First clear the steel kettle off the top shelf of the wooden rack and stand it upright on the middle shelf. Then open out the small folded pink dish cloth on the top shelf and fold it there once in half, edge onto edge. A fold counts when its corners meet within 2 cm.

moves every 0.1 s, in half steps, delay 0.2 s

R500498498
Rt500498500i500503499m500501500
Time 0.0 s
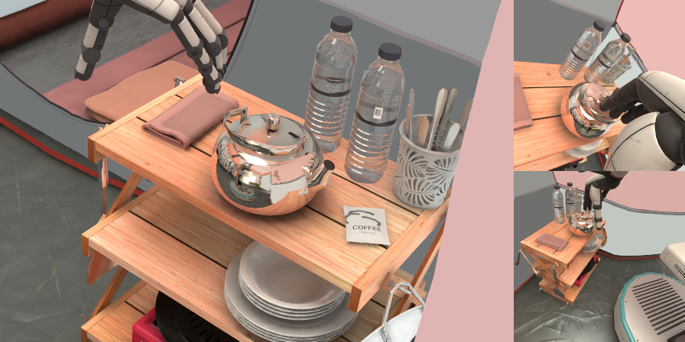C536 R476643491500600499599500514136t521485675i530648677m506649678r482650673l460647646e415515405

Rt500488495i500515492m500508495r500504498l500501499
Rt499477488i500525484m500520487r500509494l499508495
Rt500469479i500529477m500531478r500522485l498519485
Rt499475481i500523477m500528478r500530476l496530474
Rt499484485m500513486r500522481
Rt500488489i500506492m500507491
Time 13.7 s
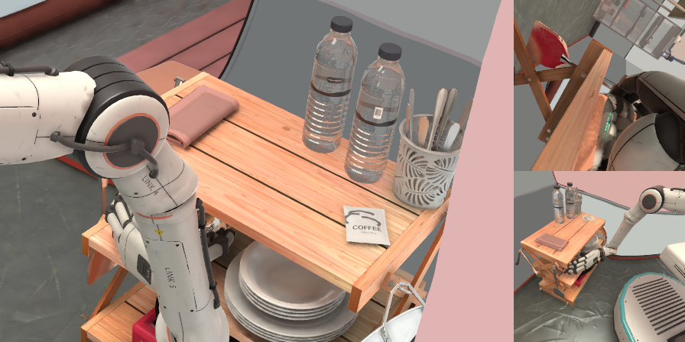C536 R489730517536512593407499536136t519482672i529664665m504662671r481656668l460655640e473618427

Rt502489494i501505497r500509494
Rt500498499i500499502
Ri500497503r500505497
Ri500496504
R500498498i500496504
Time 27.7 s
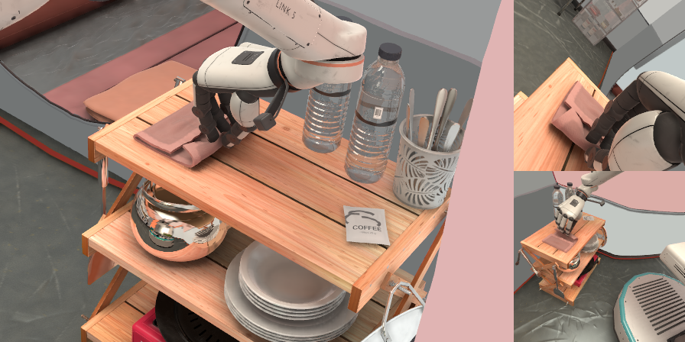C536 R504685518499596527419483556000t522556675i530579678m505576676r482573673l461576655e468572430

R512498491t499494501i500504499m500506501r500509500l500508500
R519498485t499493501i500504500m500504501l500506500
R521492481t500497501i500502501
R517486483498500500500
R506472494492500502500i500499500
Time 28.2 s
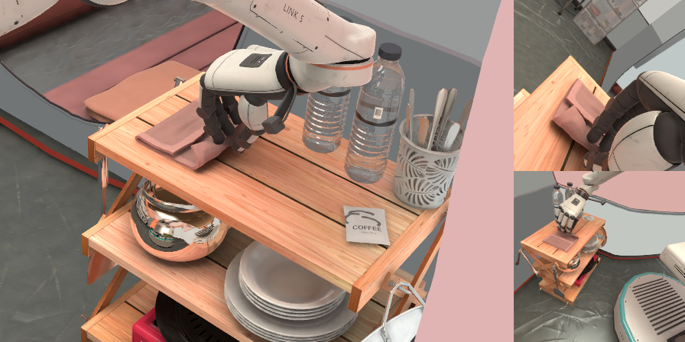C536 R508684515499596527419483556012t521550676i530584678m505583678r482584673l461586655e470573428

R494464508488502501500
R475478521486502499500
R461502530486500499500
R463514528488500499500
R475510519492502500500
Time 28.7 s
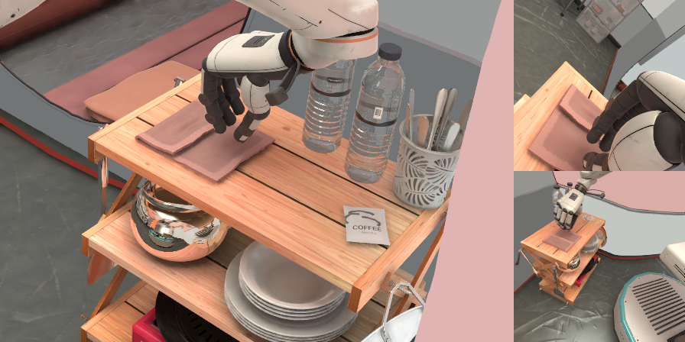C536 R504680518498599516419489558012t521550677i530583678m505583678r482584673l461587655e467572431

R488504509
R494500502500500500500
R498498498
hold
R500498498
R502508498
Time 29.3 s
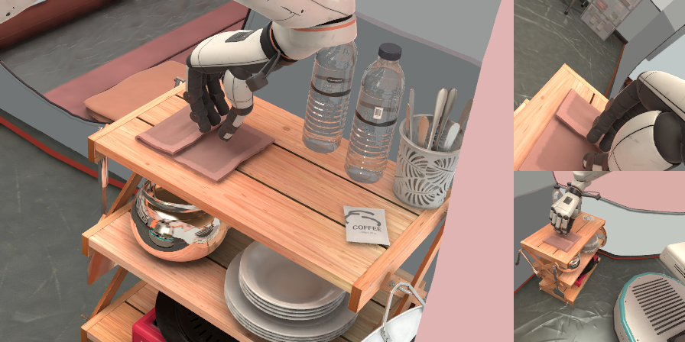C536 R501682521498599513420491559012t521550677i530583678m505583678r482584673l461587655e465573434

R504518498498498500500
R502522500
R500518500
R498514498
R500510498
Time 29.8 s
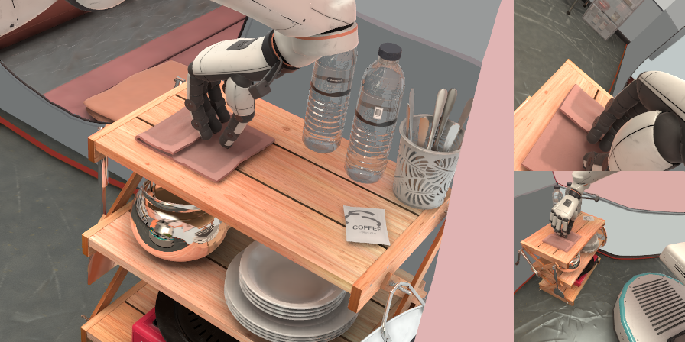C536 R501687521498599511419492558012t521550677i530583678m505583678r482584673l461587655e466578435

R500506498
hold
hold
R492500506496500502500t500497500i500503500m500503500r500502500l500502500
R483500511494500502500t500490500i500508500m500508500r500508500l500508500
R479502513494500500500t500483499i500514500m500513500r500512500l501511500
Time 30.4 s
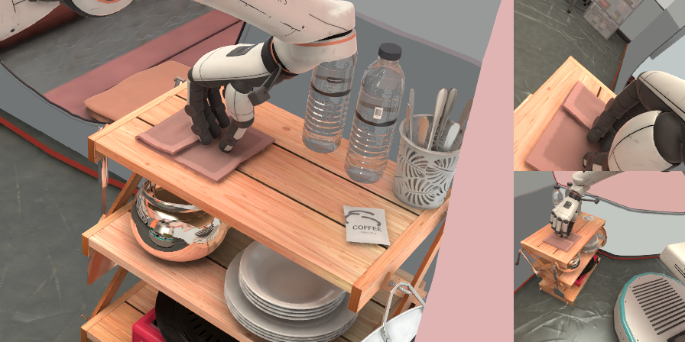C536 R502688521498599511419492559011t521551677i530583678m505583678r482584673l461587655e466579435

R481500511t500483499m500511500r500511500l500511500
R488500505t501486499
Rt501490500
hold
Rt501505501i500498500m500499500r500496500l500496500
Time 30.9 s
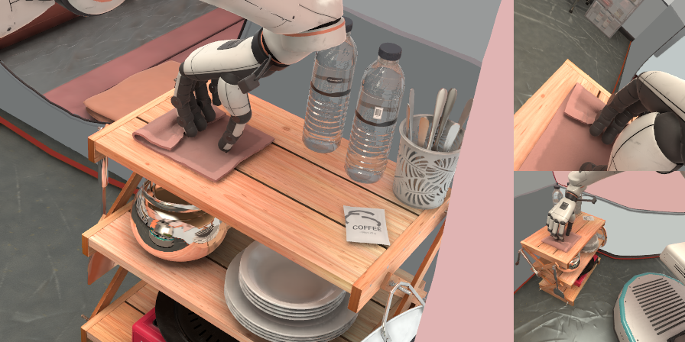C536 R498688523498600508419494559043t521532675i530596678m505596678r482597673l461600655e464579437

Rt501511499i500495499m500497499r500495500l500495500
R492498502502500502500t500506500i500501500m500502500r500501500l500501500
R486498507504500506500t500492501i500512501m500512501r500514500l500513500
R481494511506500506500t499481502i500520501m500519501l500521500
R483494511504500504500t500481501i500517500m500516500r500515500l500518499
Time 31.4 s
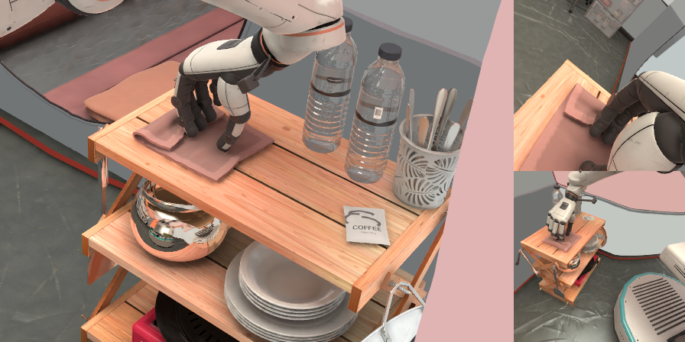C536 R497688524497600508419493559036t522538675i530595678m505596678r482595673l461598655e464580437

R490498506t499483500r500510500
R494500502502500502500t500488500r500507500
hold
Rt500493500
Rt500496500
